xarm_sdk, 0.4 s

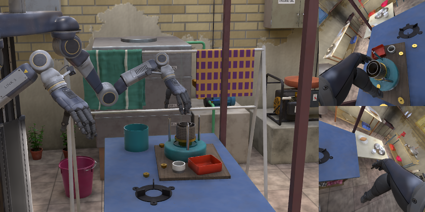R 463 -203 331, 0 0 -100, 100 0 0, 96, tips 15 -12 123, 21 106 124, 4 106 125, -13 107 122, -28 104 102. L 449 495 230, -1 -1 -100, -92 40 1, 96, tips 15 14 122, 21 -106 124, 4 -107 125, -12 -108 121, -29 -105 101. Base. Camera 1268 -1162 735, -46 85 -26, 88 48 -1
right.set_servo_cartesian([462.7, -203.5, 331.4, -179.9, 0.0, 90.0])
right.set_gripper_position(850)
right.move_thumb(14.9, -12.0, 123.1)
right.move_index(21.1, 105.6, 124.2)
right.move_middle(3.9, 106.3, 125.3)
right.move_ring(-12.5, 106.7, 121.6)
right.move_little(-28.2, 104.3, 102.2)
left.set_servo_cartesian([449.0, 495.2, 229.7, 179.6, -0.5, -113.5])
left.set_gripper_position(850)
left.move_thumb(14.9, 14.2, 122.0)
left.move_index(20.7, -105.7, 124.1)
left.move_middle(3.8, -106.8, 125.0)
left.move_ring(-12.5, -107.9, 121.0)
left.move_little(-28.5, -105.1, 101.4)
base.move(0.0, 0.0, 0.0)

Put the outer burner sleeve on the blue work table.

right.set_servo_cartesian([462.8, -203.6, 331.3, -179.9, 0.0, 90.0])
left.set_servo_cartesian([502.2, 492.7, 222.4, 180.0, -0.3, -115.5])
left.move_thumb(14.9, 12.5, 122.8)
left.move_index(21.3, -106.2, 124.0)
left.move_middle(4.3, -106.8, 124.9)
left.move_ring(-12.5, -107.6, 120.8)
left.move_little(-27.5, -104.1, 102.4)
